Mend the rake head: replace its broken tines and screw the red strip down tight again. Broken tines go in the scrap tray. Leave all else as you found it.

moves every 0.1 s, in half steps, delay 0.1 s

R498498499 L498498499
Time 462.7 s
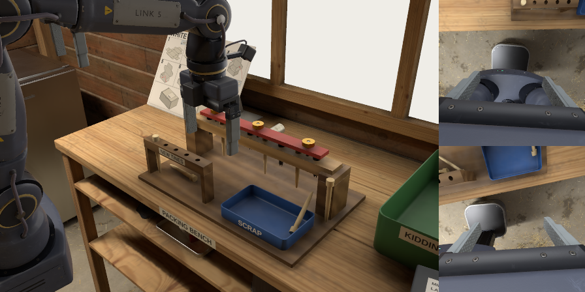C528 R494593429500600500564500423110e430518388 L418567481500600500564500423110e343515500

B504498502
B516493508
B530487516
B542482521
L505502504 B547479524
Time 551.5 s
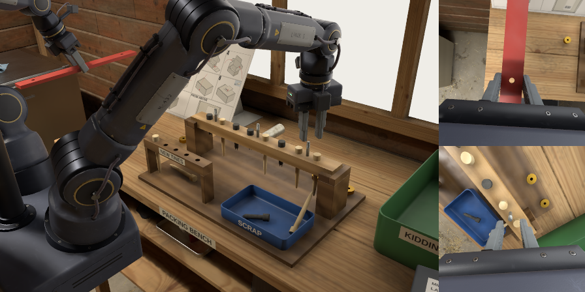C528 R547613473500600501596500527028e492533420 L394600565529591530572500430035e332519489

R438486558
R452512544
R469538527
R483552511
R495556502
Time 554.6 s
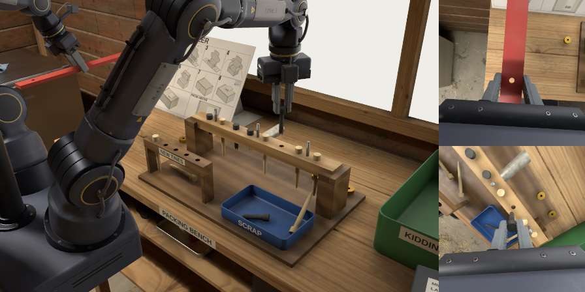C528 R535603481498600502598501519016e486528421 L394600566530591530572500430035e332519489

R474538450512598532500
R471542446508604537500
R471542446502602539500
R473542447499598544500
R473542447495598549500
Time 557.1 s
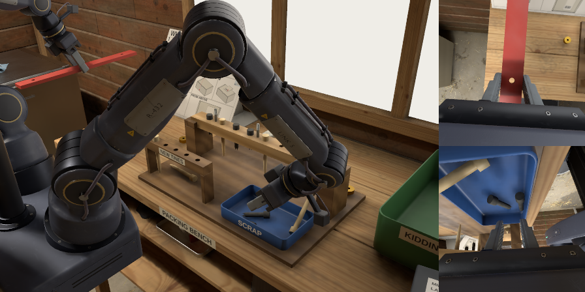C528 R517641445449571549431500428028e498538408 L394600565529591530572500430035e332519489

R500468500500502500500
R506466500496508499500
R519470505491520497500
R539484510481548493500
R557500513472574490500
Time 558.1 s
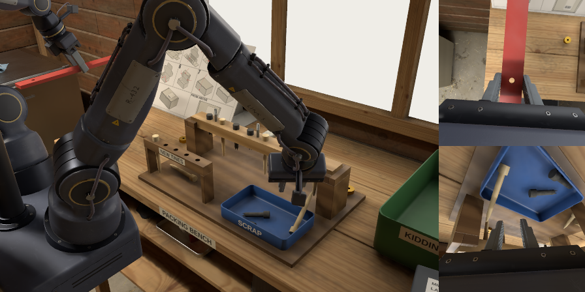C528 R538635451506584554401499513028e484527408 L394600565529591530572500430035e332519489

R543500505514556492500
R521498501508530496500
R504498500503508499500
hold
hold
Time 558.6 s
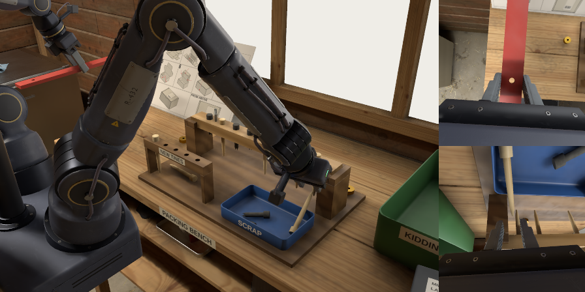C528 R548635452534578552416500554028e484527407 L394600565530591530572500430035e332519489

R498508499
R498520499
R496532500
R496538500500498500500
R498534499
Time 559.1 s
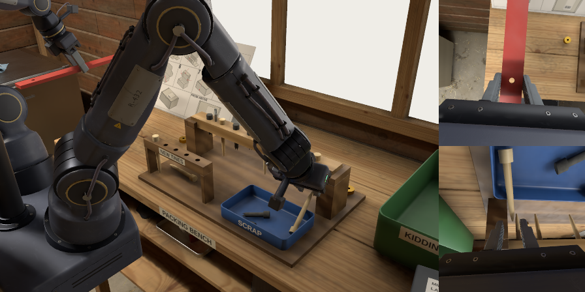C528 R548641453533578553416500554028e489531406 L394600565530591530572500430035e332519489

R498524499
hold
hold
R498498499
R498500499500500500472
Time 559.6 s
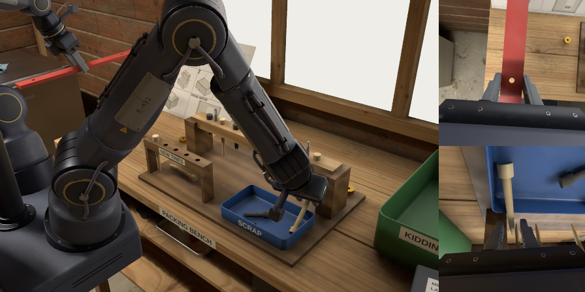C528 R548645453533578553415500553028e491532406 L394600565529591530572500430035e332519489

hold
hold
hold
hold
hold
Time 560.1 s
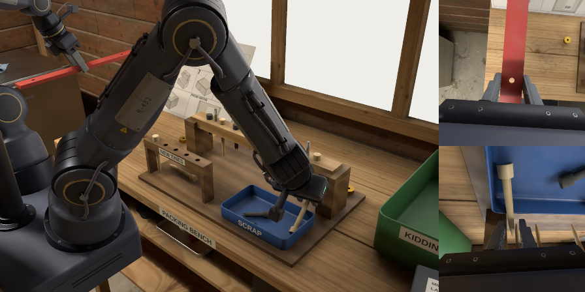C528 R548646453533578553415500553017e491533406 L394600565529591530572500430035e332519489

hold
hold
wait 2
R498480499
R501464496
R508458484495500502500
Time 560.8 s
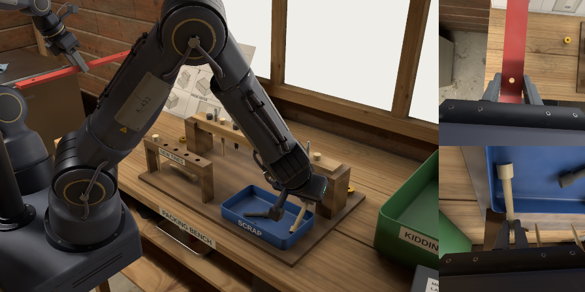C528 R548644453533578553415500553008e490532406 L394600565529591530572500430035e332519489

R516464468489500507500
R530496441477502515500
R544530416466504524500
R551550404455504528500
R548556405455504528500
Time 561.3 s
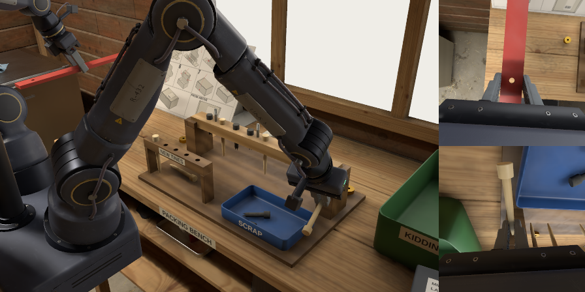C528 R555641440524589539416499554008e489530414 L394600565530591530572500430035e332519489

R533562433472502517500
R518564464490500505500
R506552485
R500534496501502498520
R497516501
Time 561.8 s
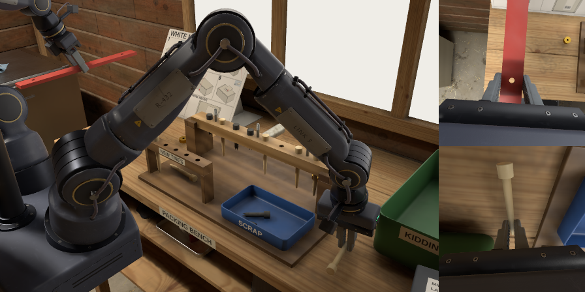C528 R563657425511598517417500555008e503543424 L394600565530591530572500430035e332519489

hold
hold
hold
hold
hold
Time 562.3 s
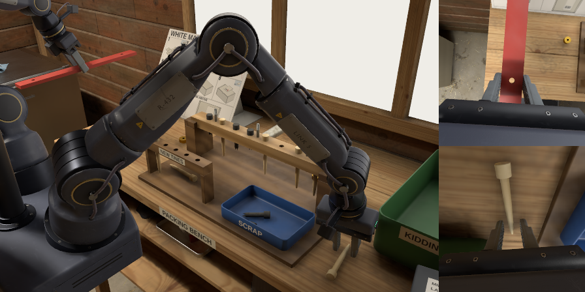C528 R563659425512598518417500556028e503545424 L394600565529591530572500430035e332519489

hold
R498486499
R499472497500500500503
R494462493503498497500
R490460486509498493500
R478472468523500485500
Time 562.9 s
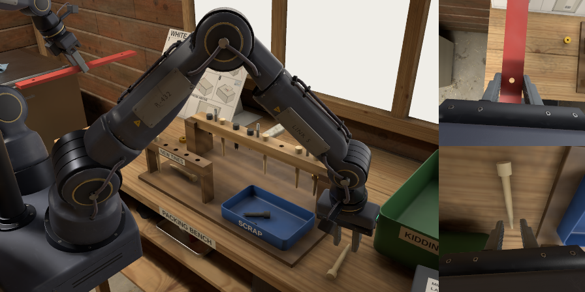C528 R562653424513597520417500555028e499540420 L394600565529591530572500430035e332519489

R465484451536500477500
R458486440542500473500
R459486438543500471500
R469486452534500476500
R481490470521500484500
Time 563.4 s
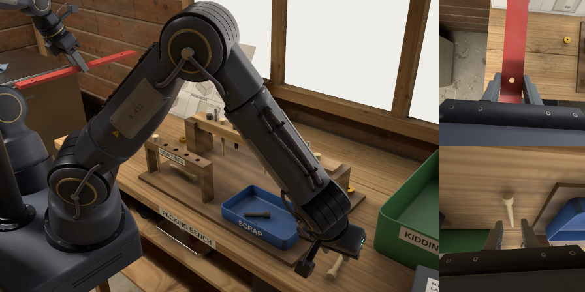C528 R554649412532582548417500556031e493537396 L394600565530591530572500430035e332519489

R490494486512500492500
hold
R498500499
R498500499
hold
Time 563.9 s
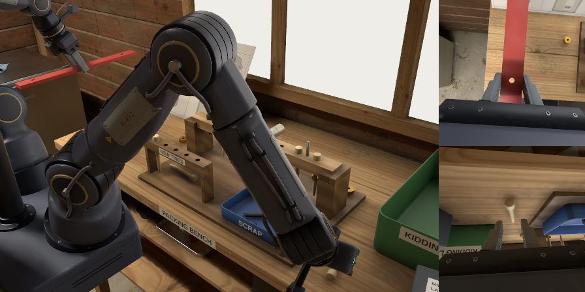C528 R552648408538574556417500556031e492538390 L394600565529591530572500430035e332519489

hold
hold
R497500501
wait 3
R498508499
R500520500500498500500
R500532500
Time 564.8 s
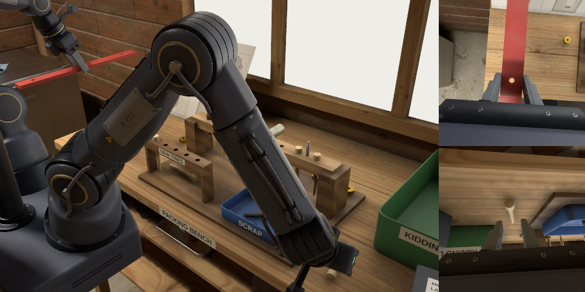C528 R551649408538574556417500556031e492538390 L394600565530591530572500430035e332519489

R500536500
R500532500
R500522500
R498512499
hold
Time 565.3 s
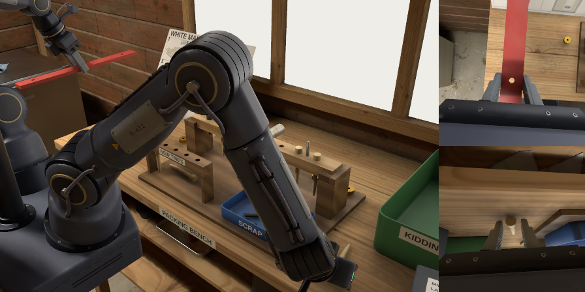C528 R552658408537574556417500555031e497544388 L394600565529591530572500430035e332519489

hold
R498498499498500499477
hold
hold
hold
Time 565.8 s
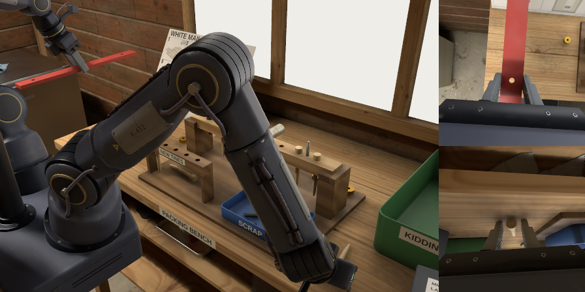C528 R552658408537574555417501555031e497545388 L394600565529591530572500430035e332519489

hold
hold
hold
hold
R497484501
R497464501
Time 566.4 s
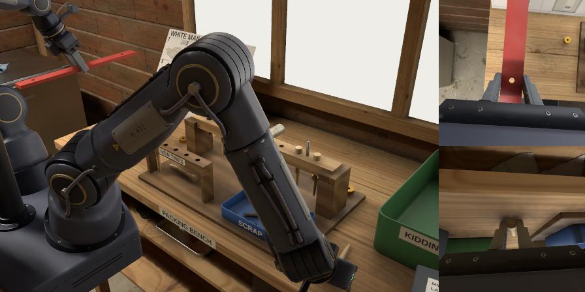C528 R552657408537574556417500555016e497544388 L394600565529591530572500430035e332519489

R498432499
R498406499
R497388501
R497384503502498501500
R497382509
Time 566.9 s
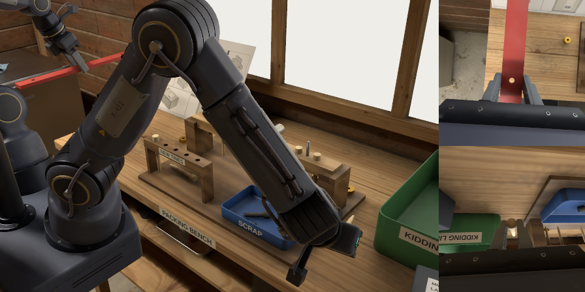C528 R552632408537574556416500555016e482529394 L394600565529591530572500430035e332519489

R494388521500500500500
R492396540494498498500
R488406555486492493500
R484430560467484486500
R485454556451476482500
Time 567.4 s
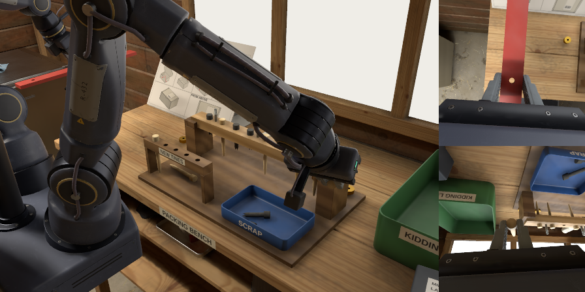C528 R550607418537578550414508551016e465520397 L394600565529591530572500430035e332519489

R488466555445474482500
R485472563444472484500
R482476570446472484500
R481478580443470487500
R480478589437468492500
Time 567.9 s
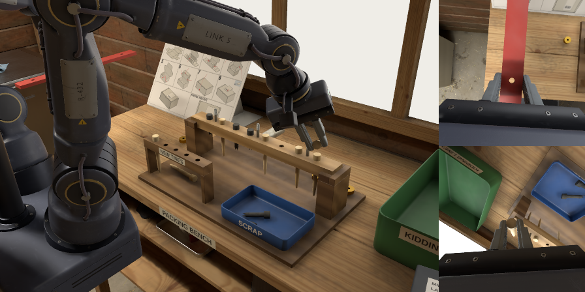C528 R545599436542589517409540513016e454517396 L394600565530591530572500430035e332519489

R482472596432466494500
R481470597431466496500
R478470599432466500500
R477470596432468505500
R478474588430468510500
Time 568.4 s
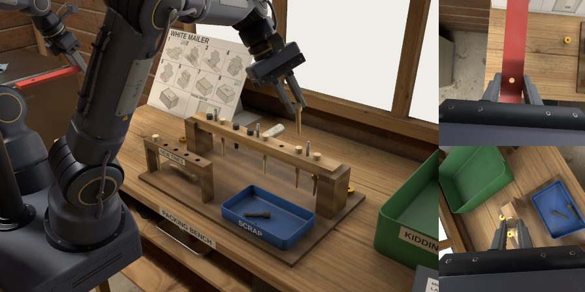C528 R540591464546585474415533458016e474522408 L394600565530591530572500430035e332519489

R481482570426468515500
R484502556441476514500e540548611
R487530546472490507500e528540574
R493546530
R497544514
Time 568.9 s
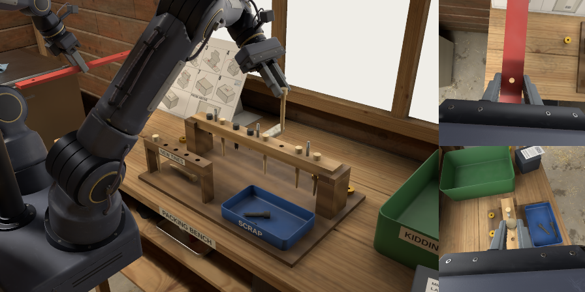C528 R535592482547570446425500434016e488533438 L394600566530591530572500430035e332519489

R499530502
hold
hold
hold
hold
hold
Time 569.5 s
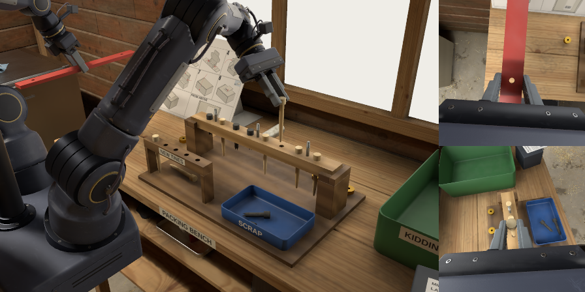C528 R535598483547571447425500434016e490535441 L394600566530591530572500430035e332519489

R501498496
hold
hold
hold
R499512497
R501526498
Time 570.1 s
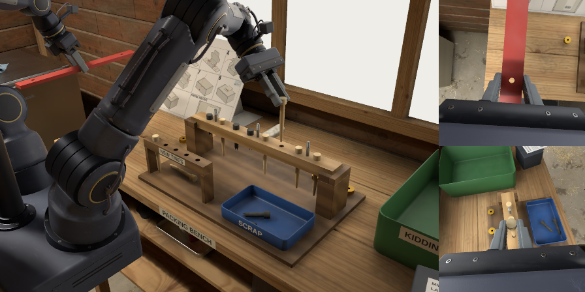C528 R536597483547571447425500434016e490535441 L394600566530591530572500430035e332519489

R501536498498500499500
R499544497
R499558497
R500568496
R499568497e520526514
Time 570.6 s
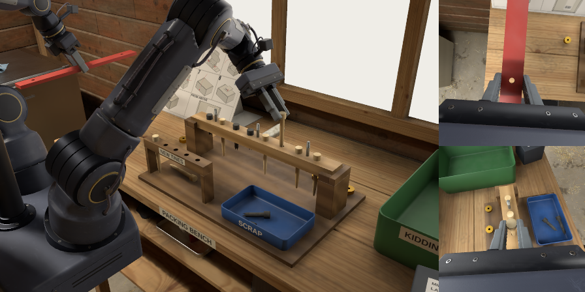C528 R536609483547570446425500434016e492538444 L394600566530591530572500430035e332519489

R498562499e519526511
R499544497
R499528497502500501510
R499514497503500499509
R499504497500500500500
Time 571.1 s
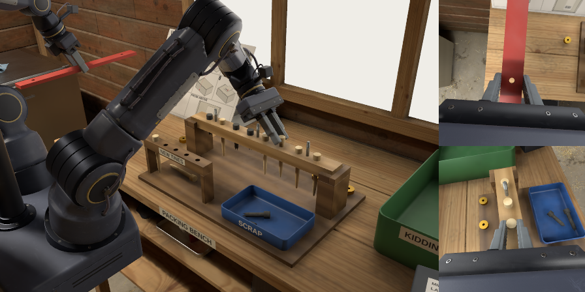C528 R536623483547570446425500434016e496544447 L394600566530591530572500430035e332519489

hold
hold
hold
hold
hold
R498482499
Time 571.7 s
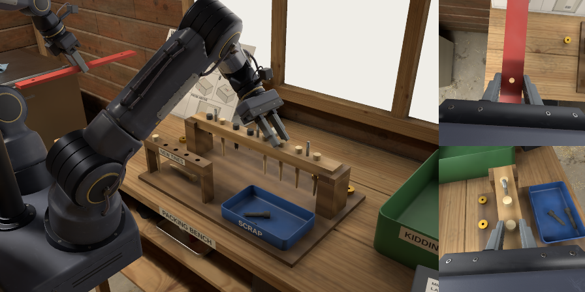C528 R536624483547570446425500434025e496544447 L394600566530591530572500430035e332519489

R497466501502500501500
R488462508506498507503
R475468521513494518500
R449474545526488533500
R427476569539484549500e504488461
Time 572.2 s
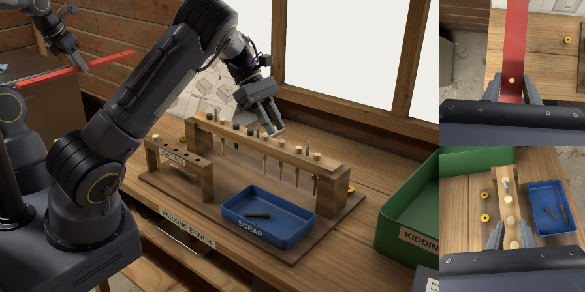C528 R532617486541578453427498432028e494540444 L394600566530591530572500430035e332519489

R414472583547478556500e510494457
R412474581551478553500e513498460
R426490568543482544500
R451514546531486531500
R471546527519492518500
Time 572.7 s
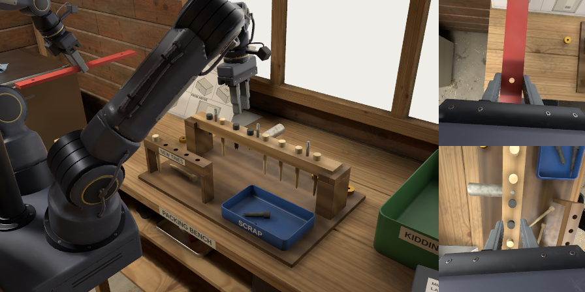C528 R511612507505600495442499418028e496539434 L394600565530591530572500430035e332519489

R488564508
R496558500
R499536497500500500480
R499518497
hold
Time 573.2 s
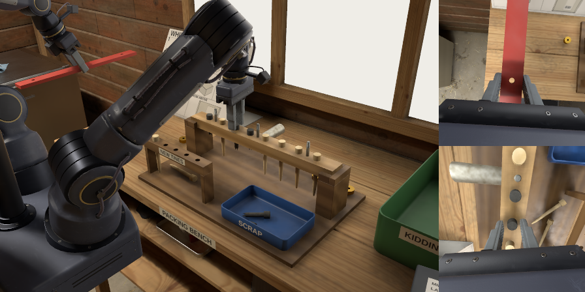C528 R509625509500600500444500417028e500543435 L394600566530591530572500430035e332519489

hold
hold
hold
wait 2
R501484498
R501464498e496494492
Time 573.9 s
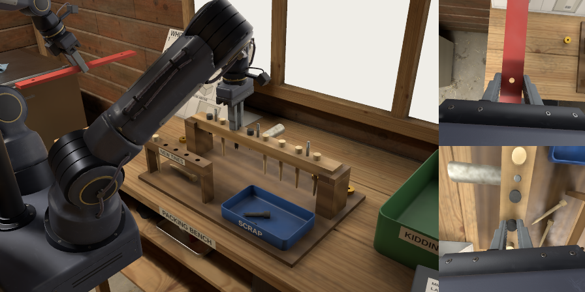C528 R509626509500600500444500417016e500543435 L394600566530591530572500430035e332519489

R499434497e490486488
R499410497e483478489
R499400497e478474490
R501404492e481476489
R505438476505502504500e489482472
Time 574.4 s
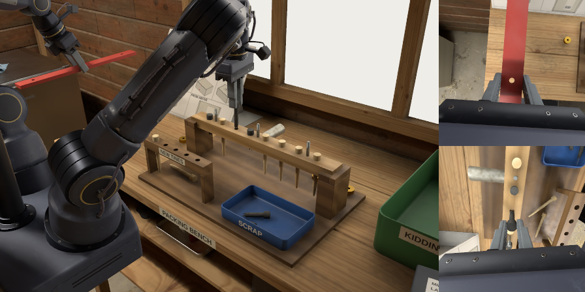C528 R509607509500600500444500417016e496538432 L394600566530591530572500430035e332519489

R514474456509504510500
R523510432513506516500
R528534414516508519500
R530544407518508521500
R531546405520508522500
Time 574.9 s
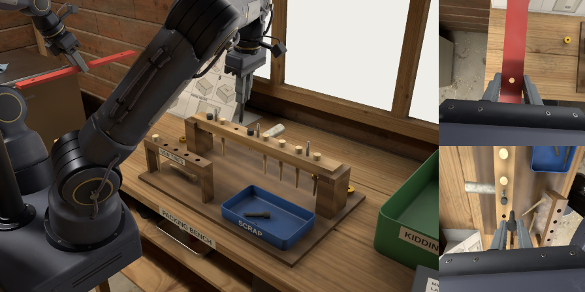C528 R514602495490599510441502420016e494534416 L394600566530591530572500430035e332519489

R533544406520508522500e494510423
R534546402517508523500e499518429
R531544405517506523500e503522439
R531546405517508523500e508528443
R530548409517508523500e516538446
